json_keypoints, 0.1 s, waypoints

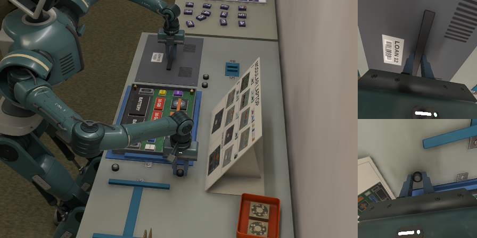R 537 -245 9, 1 -1 -100, -100 -1 -1, 24. L 413 445 11, 1 0 -100, 100 2 1, 19. Base. Camera 658 -1420 1220, -8 76 -64, 99 12 2
{"right": {"points": [536.7, -244.7, 129.3, 559.6, -245.1, 9.4, 515.3, -245.6, 9.1]}, "left": {"points": [411.9, 445.3, 131.2, 432.0, 445.8, 11.3, 393.3, 445.1, 11.0]}, "base": [0.0, 0.0, 0.000]}

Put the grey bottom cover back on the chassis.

{"right": {"points": [537.0, -245.8, 129.7, 558.1, -245.2, 9.7, 516.7, -245.6, 9.6]}, "left": {"points": [412.1, 446.0, 151.2, 428.9, 445.9, 31.2, 396.4, 445.1, 31.1]}, "base": [0.2, -0.1, 0.000]}
